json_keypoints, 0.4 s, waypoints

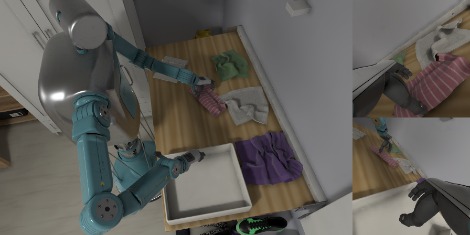R 340 -318 936, 1 10 -99, 91 42 5, 50, tips 15 14 124, 21 79 125, 4 80 125. L 512 125 828, 4 -2 -100, -93 -38 -3, 85, tips 15 3 125, 21 -96 126, 4 -97 125. Base. Camera 305 -713 1915, 1 55 -84, 98 -18 -11
{"right": {"points": [339.0, -329.9, 1055.8, 308.3, -332.6, 934.6, 372.0, -303.1, 938.2], "thumb": [15.0, 14.1, 123.8], "index": [21.0, 79.2, 125.1], "middle": [3.7, 79.7, 125.1]}, "left": {"points": [507.6, 126.8, 947.7, 463.3, 104.8, 826.3, 560.6, 144.2, 829.2], "thumb": [15.3, 3.5, 124.7], "index": [21.2, -96.4, 125.5], "middle": [4.1, -96.7, 125.4]}, "base": [0.0, 0.0, 0.000]}

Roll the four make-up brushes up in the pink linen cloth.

{"right": {"points": [338.9, -330.0, 1055.8, 308.1, -332.7, 934.6, 372.1, -303.0, 938.2], "thumb": [15.2, 13.9, 123.8], "index": [21.0, 79.8, 125.1], "middle": [3.8, 79.8, 125.1]}, "left": {"points": [508.9, 126.9, 919.2, 462.2, 103.5, 798.9, 560.3, 143.3, 799.6], "thumb": [15.5, 3.6, 124.7], "index": [21.1, -96.9, 125.5], "middle": [4.1, -97.0, 125.4]}, "base": [0.1, 0.1, 0.000]}
